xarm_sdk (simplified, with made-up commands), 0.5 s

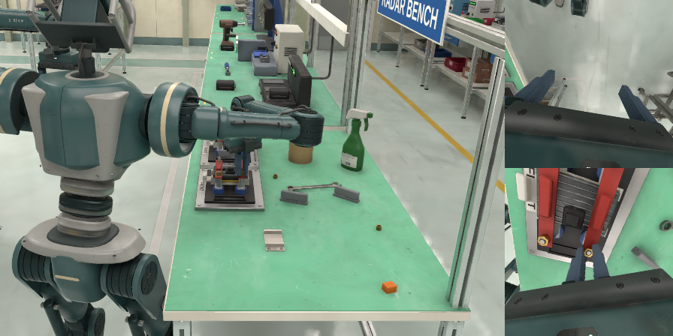R 383 -301 946, 0 0 -100, 69 -72 0, 13. L 328 257 1162, 0 0 -100, 0 100 0, 110. Base. Camera -1142 -662 1619, 90 19 -39, 22 -97 3
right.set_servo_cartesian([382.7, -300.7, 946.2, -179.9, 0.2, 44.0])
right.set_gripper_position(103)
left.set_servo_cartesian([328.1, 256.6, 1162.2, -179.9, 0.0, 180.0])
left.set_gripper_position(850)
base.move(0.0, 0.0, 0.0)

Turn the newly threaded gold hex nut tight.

right.set_servo_cartesian([382.2, -299.8, 946.1, -180.4, -0.4, -23.6])
right.set_gripper_position(2)
left.set_servo_cartesian([328.1, 256.3, 1162.3, -179.9, 0.0, 180.0])
base.move(0.1, 0.0, 0.0)
